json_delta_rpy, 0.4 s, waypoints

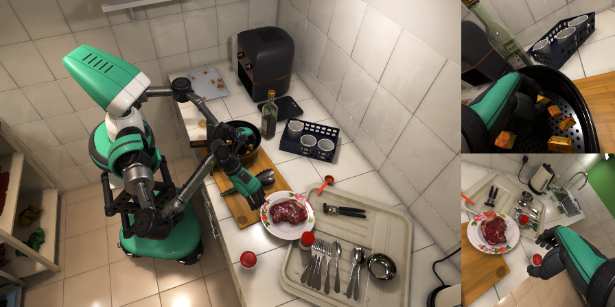R 391 -532 263, -1 0 -100, 55 -84 0, 54, tips 15 12 124, 21 81 126, 4 81 126, -12 82 122, -27 84 109. L 557 -163 57, 21 -9 -97, -91 -38 -16, 10, tips 15 -33 124, 25 -62 126, 7 -54 126, -10 -43 56, -22 -42 51. Base. Camera 171 -998 1123, 20 60 -77, 93 -36 -4

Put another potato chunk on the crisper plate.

{"right": {"position": {"x": -0.2, "y": 0.3, "z": -0.1}, "thumb": {"thumb_x": 0.0, "thumb_y": 0.1, "thumb_z": 0.0}, "index": {"index_x": 0.0, "index_y": -0.1, "index_z": 0.0}, "ring": {"ring_x": 0.0, "ring_y": 0.2, "ring_z": 0.0}, "little": {"little_x": 0.1, "little_y": 0.0, "little_z": 0.0}}, "left": {"position": {"x": -0.2, "y": 0.3, "z": 0.5}, "thumb": {"thumb_x": 0.0, "thumb_y": 1.0, "thumb_z": 0.0}, "index": {"index_x": 0.0, "index_y": -0.1, "index_z": 0.0}, "ring": {"ring_x": -0.1, "ring_y": -0.2, "ring_z": -0.4}, "little": {"little_x": 0.7, "little_y": 0.8, "little_z": 0.8}}, "base": {"forward": 0.0, "left": 0.1, "turn_left": 0.0}}
